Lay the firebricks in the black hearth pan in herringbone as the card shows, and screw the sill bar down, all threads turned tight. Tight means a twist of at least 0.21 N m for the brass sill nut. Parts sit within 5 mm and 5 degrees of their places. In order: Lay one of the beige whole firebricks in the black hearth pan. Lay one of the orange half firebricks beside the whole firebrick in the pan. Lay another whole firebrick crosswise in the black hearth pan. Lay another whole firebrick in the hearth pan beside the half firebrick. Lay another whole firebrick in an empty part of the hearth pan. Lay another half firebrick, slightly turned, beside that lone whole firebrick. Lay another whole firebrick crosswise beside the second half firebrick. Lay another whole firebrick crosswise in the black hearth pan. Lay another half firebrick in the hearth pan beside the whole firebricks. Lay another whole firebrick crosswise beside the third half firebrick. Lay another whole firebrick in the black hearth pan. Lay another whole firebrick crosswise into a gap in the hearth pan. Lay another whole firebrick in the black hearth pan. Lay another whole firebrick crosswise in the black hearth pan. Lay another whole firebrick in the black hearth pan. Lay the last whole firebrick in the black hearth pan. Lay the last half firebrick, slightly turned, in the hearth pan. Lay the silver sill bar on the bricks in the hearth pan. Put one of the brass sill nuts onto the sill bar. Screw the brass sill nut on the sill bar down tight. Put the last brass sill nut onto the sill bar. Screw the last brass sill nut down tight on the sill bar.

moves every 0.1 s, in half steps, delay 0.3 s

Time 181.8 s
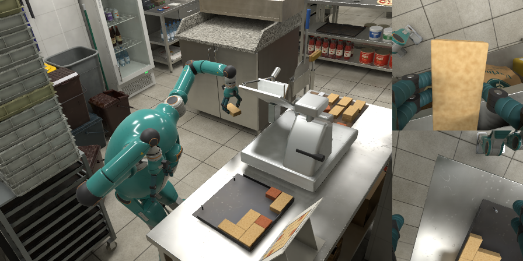C534 R435732501500600500534500594126t500425646i512574647m488574647e376709474 L520759679500600501588500547049t500533645i512467646m488467646e467710730

B493487500
B495489500
B496492500
B498494500
hold
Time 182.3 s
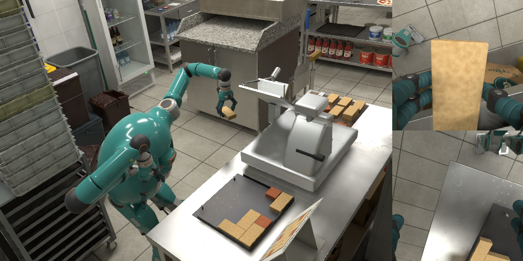C534 R428732495500600500534500594126t500425646i512574647m488574647e369709467 L513759672500600500589500547049t500533645i512467646m488467646e460710723

hold
hold
hold
hold
hold
